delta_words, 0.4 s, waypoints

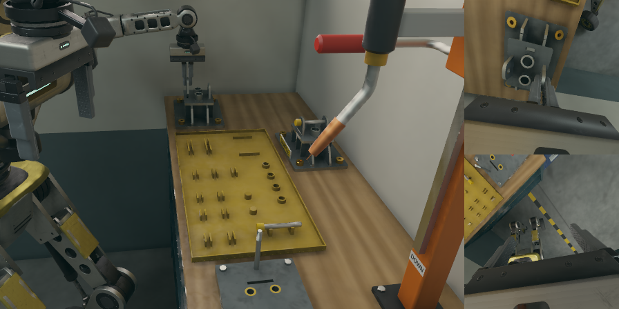R -204 258 499, 0 100 0, -27 0 -96, 110. L -124 532 1394, 0 100 0, -99 0 -14, 6. Base. Camera 653, 2 50 87, 100 -4 0

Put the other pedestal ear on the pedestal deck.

R right 0 L down 5 tipaway 0 close 6 B500500500
